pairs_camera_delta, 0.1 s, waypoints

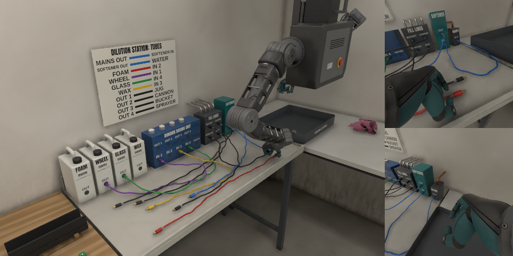R 605 -222 1841, -12 99 -5, -73 -5 68, 11, tips 17 29 106, 18 65 108, 7 43 74, -10 40 66. L 449 151 1562, 33 74 59, 65 28 -71, 10, tips 17 -29 106, 18 -65 108, 6 -43 75, -10 -40 66. Base. Camera 789, -3 -92 -39

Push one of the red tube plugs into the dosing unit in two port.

R: position x=+0 y=+0 z=+0 rotation rx=+0.0 ry=+0.5 rz=+0.2 grip=+1 thumb thumb_x=-1 thumb_y=+0 thumb_z=+0 index index_x=+0 index_y=+1 index_z=+0 middle middle_x=+0 middle_y=+0 middle_z=-1 ring ring_x=+0 ring_y=+0 ring_z=-1 | L: position x=+6 y=+4 z=+19 grip=+1 thumb thumb_x=+0 thumb_y=+1 thumb_z=+1 index index_x=-1 index_y=+0 index_z=+0 middle middle_x=+1 middle_y=+0 middle_z=+0 ring ring_x=+0 ring_y=+0 ring_z=+0 | base forward=+0 left=+0 turn_left=+0.0
